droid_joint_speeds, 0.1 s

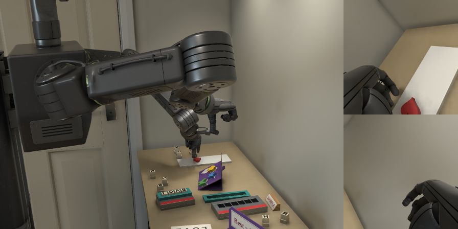R joints 108 38 -121 129 22 -59 101, 507 -51 1052, 35 13 -93, 87 31 37, 40, tips 13 3 97, 13 76 98, 5 37 62, -9 34 56, -18 33 50. L joints 82 38 -122 91 47 -75 131, 537 275 831, 1 0 -100, -53 -85 0, 20, tips 14 -17 90, 14 -63 91, 5 -36 62, -8 -34 55, -18 -33 50. Torso joints 774. Base. Camera 59 -1019 1408, 27 92 -28, 95 -30 -4

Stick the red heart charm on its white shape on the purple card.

[0.00, -0.01, 0.00, -0.01, 0.00, 0.00, 0.00, 0.50, 0.000, 0.000, 0.000, 0.000, 0.000, 0.000, 0.000, 0.000, 0.000, 0.000, 0.000, 0.000, 0.000, 0.000, 0.000, -0.01, 0.00, 0.01, -0.01, 0.00, 0.00, -0.01, 0.75, 0.000, 0.000, 0.000, 0.000, 0.000, 0.000, 0.000, 0.000, 0.000, 0.000, 0.000, 0.000, 0.000, 0.000, 0.000, 0.000, 0.000, 0.000, 0.00]
